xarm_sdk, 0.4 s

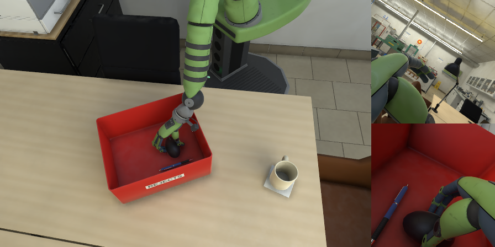R 368 -808 21, 10 -2 -99, -33 -94 -1, 63, tips 15 1 145, 23 78 144, 6 80 144. L 515 83 371, 5 -98 -18, -92 3 -40, 118, tips 15 27 141, 23 -110 144, 6 -110 144. Camera 837 -1009 978, -46 27 -84, 58 81 -6
right.set_servo_cartesian([368.3, -807.6, 21.1, -179.4, -6.1, -19.5])
right.set_gripper_position(454)
right.move_thumb(14.8, 1.2, 145.3)
right.move_index(22.9, 78.4, 143.8)
right.move_middle(6.2, 80.2, 143.8)
left.set_servo_cartesian([514.9, 83.4, 371.3, -113.6, -63.9, -155.6])
left.set_gripper_position(850)
left.move_thumb(15.1, 27.5, 140.9)
left.move_index(23.2, -110.2, 143.8)
left.move_middle(6.1, -110.3, 143.7)

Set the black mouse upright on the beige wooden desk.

right.set_servo_cartesian([368.4, -807.6, 21.5, -179.4, -6.1, -19.5])
right.set_gripper_position(495)
right.move_thumb(14.8, -1.4, 145.5)
right.move_index(23.0, 81.8, 144.0)
right.move_middle(6.2, 83.4, 144.0)
left.set_servo_cartesian([515.0, 83.5, 371.2, -113.4, -63.9, -155.8])
